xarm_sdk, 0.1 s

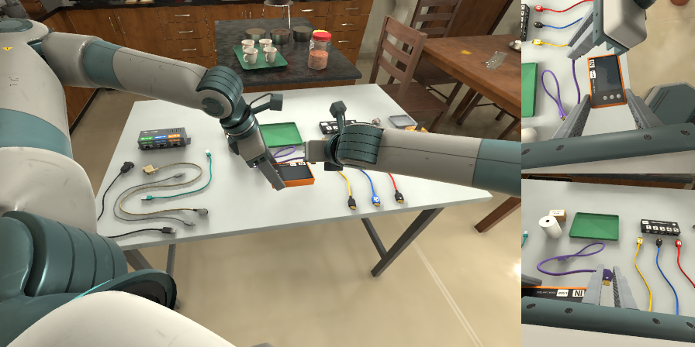R 630 202 120, 52 47 -71, 62 -78 -6, 19. L 493 247 136, 31 -31 -90, -71 -70 0, 70. Camera 122 47 580, 57 38 -73, 55 -84 0
right.set_servo_cartesian([629.6, 201.7, 119.6, -174.8, -44.8, 34.7])
right.set_gripper_position(124)
left.set_servo_cartesian([493.5, 246.7, 135.7, -180.0, -25.9, -45.4])
left.set_gripper_position(462)

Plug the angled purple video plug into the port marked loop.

right.set_servo_cartesian([629.1, 209.1, 123.3, -174.1, -44.7, 36.7])
right.set_gripper_position(1)
left.set_servo_cartesian([515.6, 211.1, 121.5, -180.1, -26.0, -48.9])
left.set_gripper_position(395)
